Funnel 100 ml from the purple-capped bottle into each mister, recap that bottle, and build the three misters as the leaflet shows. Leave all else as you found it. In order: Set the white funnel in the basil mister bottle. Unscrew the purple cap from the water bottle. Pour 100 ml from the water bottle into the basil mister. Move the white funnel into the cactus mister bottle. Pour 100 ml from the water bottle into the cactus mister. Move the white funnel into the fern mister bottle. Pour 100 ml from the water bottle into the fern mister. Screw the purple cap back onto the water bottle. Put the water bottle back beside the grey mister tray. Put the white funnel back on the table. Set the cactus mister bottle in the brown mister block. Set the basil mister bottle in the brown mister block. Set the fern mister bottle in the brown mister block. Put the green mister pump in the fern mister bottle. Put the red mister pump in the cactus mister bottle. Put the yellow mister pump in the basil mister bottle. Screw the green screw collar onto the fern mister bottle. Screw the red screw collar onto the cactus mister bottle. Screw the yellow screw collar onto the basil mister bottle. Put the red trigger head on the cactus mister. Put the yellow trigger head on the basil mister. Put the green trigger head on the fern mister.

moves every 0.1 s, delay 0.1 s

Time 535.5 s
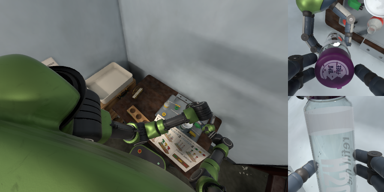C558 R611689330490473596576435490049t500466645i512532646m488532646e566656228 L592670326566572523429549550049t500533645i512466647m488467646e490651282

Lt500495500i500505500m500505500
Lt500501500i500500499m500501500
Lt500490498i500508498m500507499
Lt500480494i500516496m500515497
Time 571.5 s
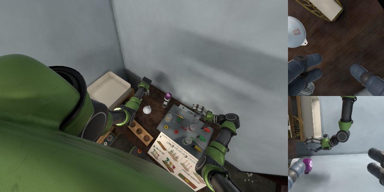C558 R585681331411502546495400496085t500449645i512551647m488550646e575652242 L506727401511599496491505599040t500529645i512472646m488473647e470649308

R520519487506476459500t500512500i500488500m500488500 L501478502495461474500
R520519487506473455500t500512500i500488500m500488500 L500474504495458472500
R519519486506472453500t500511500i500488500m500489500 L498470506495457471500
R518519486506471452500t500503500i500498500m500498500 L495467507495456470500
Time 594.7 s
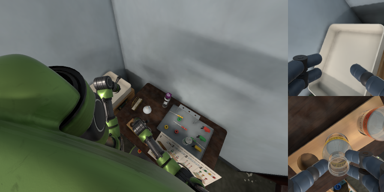C558 R488728311502600498531498405023t500481645i512522647m488521646e545657228 L440659374468563571572565475040t500529645i512472646m488473647e458657266

Rt500490500i500509500m500509500
Ri500506500
Ri500503500m500505500
Rm500501500
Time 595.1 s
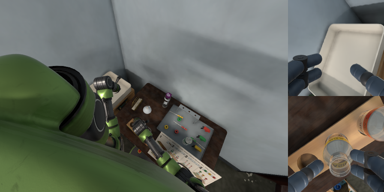C558 R488729311502600498531498405040t500472645i512529647m488529646e545657228 L440659374468563571572565475040t500529645i512472646m488473647e458657266

hold
hold
R500494499
R501486499t500497500i500502500m500502500
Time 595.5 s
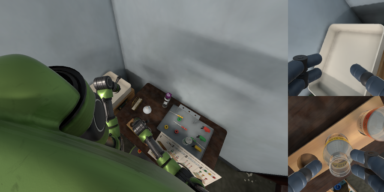C558 R488728311502600498531498405040t500471645i512528647m488529646e545657228 L440659374468563571572565475040t500529645i512472646m488473647e458657266

R501475500500501500500
R504467502500503500500
R515464508499508500500
R531465514499514500500
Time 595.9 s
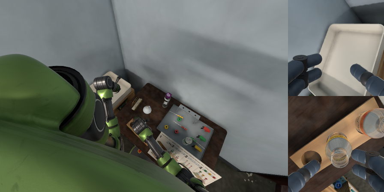C558 R488721312502600498529498404045t500469645i512530647m488530646e545657228 L440659374468563571572565475040t500529645i512472646m488473647e458657266

R552471518498521500500
R569479518498526500500
R582486514498530499500
R588492508498532499500
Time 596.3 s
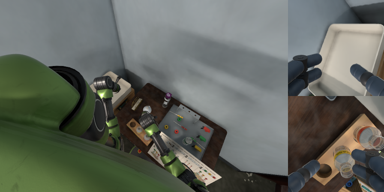C558 R507712318500600495503495400045t500468645i512530647m488530646e548657226 L440660374468563571572564475040t500529645i512472646m488473647e458657266

R591495501498533499500
R591498494499533499500
R590498488500533499500
R589499482500533499500
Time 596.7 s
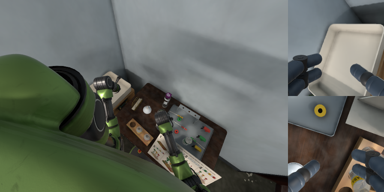C558 R535711318498600494468494405045t500468645i512530647m488530646e552658221 L440659374468563571572565475040t500529645i512472646m488473647e458657266

R588498475500534499500
R586498470500535498500
R584498464501535498500
R581498459502536497500
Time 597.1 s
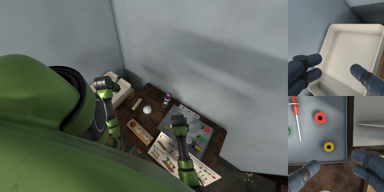C558 R559710311496600495440493421045t500468645i512530647m488530646e553658215 L439659374468563571572565475040t500529645i512472646m488473647e458657266

R577500453502536497500
R570503451502536496500
R556511453502532496500
R541518460502527496500
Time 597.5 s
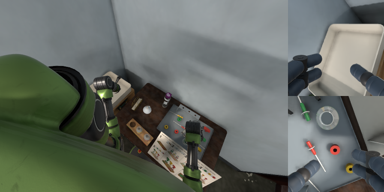C558 R583710298497600498414496449045t500468645i512530647m488530646e550657207 L439659374468563571572565475040t500529645i512472646m488473647e458657266

R525522471501519497500
R513522481500512498500
R505516490500507498500
hold
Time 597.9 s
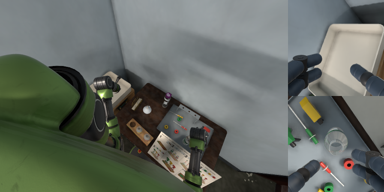C558 R592717289499600500405499469045t500468645i512530647m488530646e547656202 L440659374468563571572565475040t500529645i512472646m488473647e458657266

R500504498500501499500
hold
hold
hold
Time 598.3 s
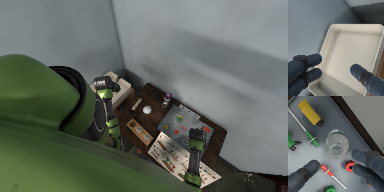C558 R592719289500600500405500470045t500468645i512530647m488530646e547656202 L440659374468563571572565475040t500529645i512472646m488473647e458657266

R499506499
R499513498
R499523498
R499529498
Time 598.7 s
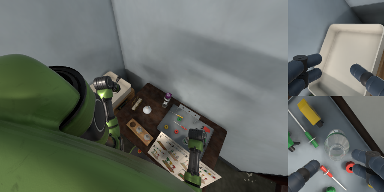C558 R592721289500600500405500470045t500468645i512530647m488530646e547656202 L440659374468563571572565475040t500529645i512472646m488473647e458657266

R500527498
R500520499
R500511499
hold
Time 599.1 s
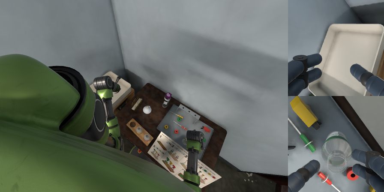C558 R591729288500600500405500470045t500468645i512530647m488530646e547656203 L440659374468563571572565475040t500529645i512472646m488473647e458657266

hold
Rt500504500i500495500m500496500
Rt500505500i500494500m500495500
Rt500505500
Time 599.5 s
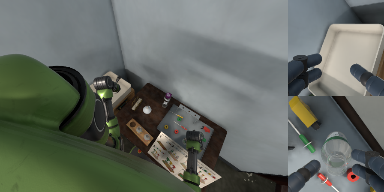C558 R591730288500600500405500470039t500471645i512527647m488528646e547656203 L440659374468563571572565475040t500529645i512472646m488473647e458657266

Rt500505500i500494500m500495500
Rt500505500i500494500m500496500
Rt500505500i500494500m500496500
Rt500505500i500494499m500496500
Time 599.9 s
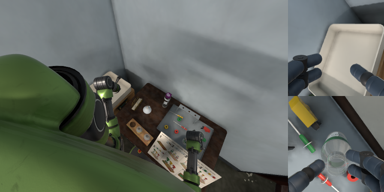C558 R591730288500600500405500470029t500476645i512521647m488523646e547656203 L440659374468563571572565475040t500529645i512472646m488473647e458657266

Rt500505500i500494499m500496500
Rt500505500i500494500m500496500
Rt500499500i500499500m500496500
Rt500499500m500496501
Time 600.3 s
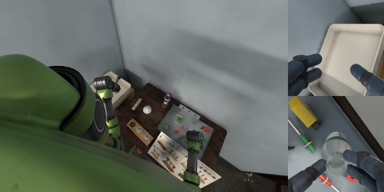C558 R591730288500600500405500470022t500480646i512518647m488519646e547656203 L440659374468563571572565475040t500529645i512472646m488473647e458657266

Ri500500499m500495500
Rt500502499i500498499m500499500
Rt500510497i500492498m500495498
Rt500518493i500486495m500489495
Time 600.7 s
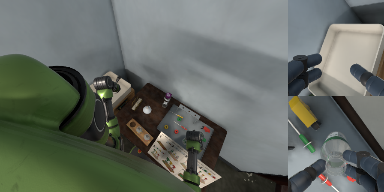C558 R591730288500600500405500470021t500479645i512517647m488517647e548656203 L440659374468563571572565475040t500529645i512472646m488473647e458657266

Rt500522490i500482493m500484493
R500498499
R500491499t500520492i500482493
R500483499t500519492
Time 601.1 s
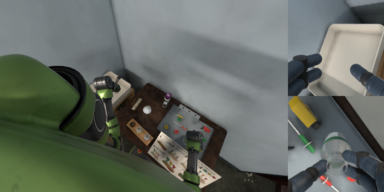C558 R591729288500600500405500470018t500482644i512517647m488516646e547656203 L440659374468563571572565475040t500529645i512472646m488473647e458657266

R500476499
R500474499
R499480499
R499488499
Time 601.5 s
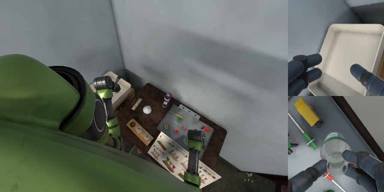C558 R592723288500600500405500470018t500482644i512517647m488516646e547656202 L440659374468563571572565475040t500529645i512472646m488473647e458657266

hold
hold
hold
hold
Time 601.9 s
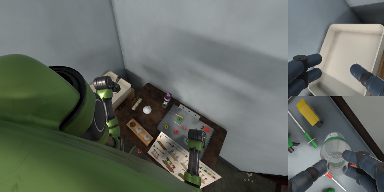C558 R591721289500600500405500470018t500482644i512517647m488516646e547656202 L440659374468563571572565475040t500529645i512472646m488473647e458657266

R499494499500499500500
R495489501500497500500
R483483508501491502500
R468480516501485503500
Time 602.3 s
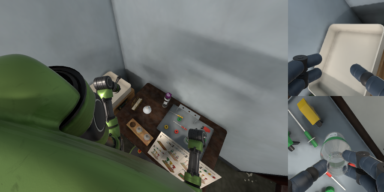C558 R590719289500600500406500467018t500482644i512517647m488516646e547656201 L440659374468563571572565475040t500529645i512472646m488473647e458657266

R453481524502479504500
R441486530502476505500
R435492534503474505500
R431496535503473505500
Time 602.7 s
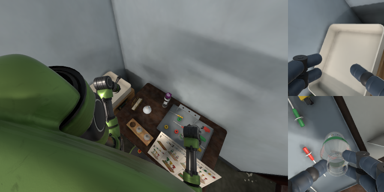C558 R576714297496600501414497449018t500482644i512517647m488516646e549656201 L440659374468563571572565475040t500529645i512472646m488473647e458657266

R430499536504472505500
R429500536504471505500
R429501535504471504500
R429500534504471504500
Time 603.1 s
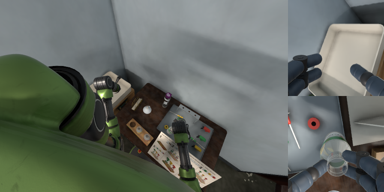C558 R555714308491600502434496425018t500482644i512517647m488516646e553657206 L440659374468563571572565475040t500529645i512472646m488473647e458657266

R428500533504471503500
R427499532504470502500
R426497530504470501500
R425496527503471500500
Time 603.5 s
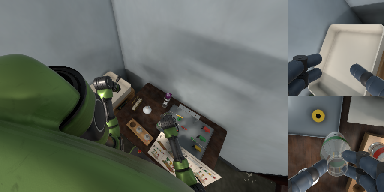C558 R529714320488599503464498407018t500482644i512517647m488516646e552658218 L440659374468563571572565475040t500529645i512472646m488473647e458657266

R424494524503471499500t500518493m500484493
R423492520502472498500
R422491516502473497500
R421490511501474495500
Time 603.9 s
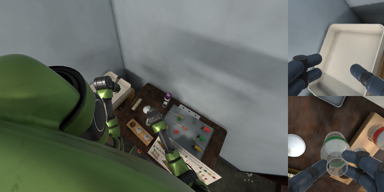C558 R506712327490600501494501400018t500482644i512517647m488516646e547657230 L440659374468563571572565475040t500529645i512472646m488473647e458657266

R420492504499475494500
R422495499498477493500
R431503495498480494500
R443511493498484495500
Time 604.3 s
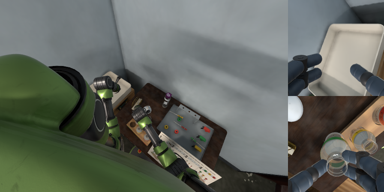C558 R484711328497600499517499402018t500482644i512517647m488516646e539654238 L440659374468563571572565475040t500529645i512472646m488473647e458657266

R462516493498488496500
R478516494
R491512496
R497506498500498500500
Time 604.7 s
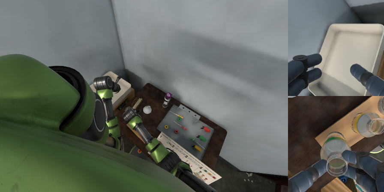C558 R472716326502600496530496405018t500481644i512517647m488516646e531651244 L440659374468563571572565475040t500529645i512472646m488473647e459657266

hold
hold
hold
R500503498
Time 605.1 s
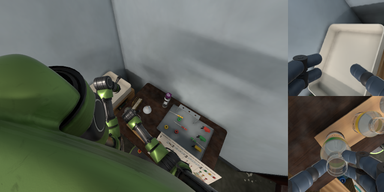C558 R472717326502600496531496405018t500481644i512517647m488516646e530651245 L440659374468563571572565475040t500529645i512472646m488473647e458657266

R500508498
R500513498
R500516498
R500514498
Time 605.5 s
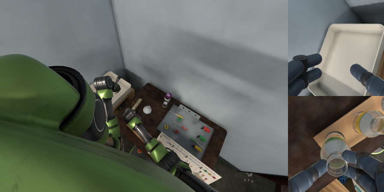C558 R471721326502600496531496405018t500481644i512517647m488516646e530651245 L440659374468563571572565475040t500529645i512472646m488473647e458657266

R500511498
hold
hold
hold
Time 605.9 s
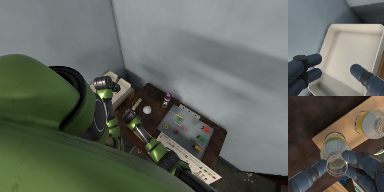C558 R471724325502600496531496405018t500481644i512517647m488516646e530650245 L440659374468563571572565475040t500529645i512472646m488473647e458657266

hold
R501506499
R501512499
R501514499
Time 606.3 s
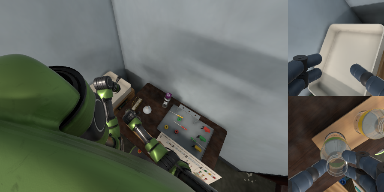C558 R471725326502600496531496405018t500481644i512517647m488516646e530650245 L440659374468563571572565475040t500529645i512472646m488473647e458657266

R500512499t500514495i500486495m500488495
R500507499t500505499i500495499m500496499
Rt500499500i500501500m500501500
Rt500498500i500502500m500502500
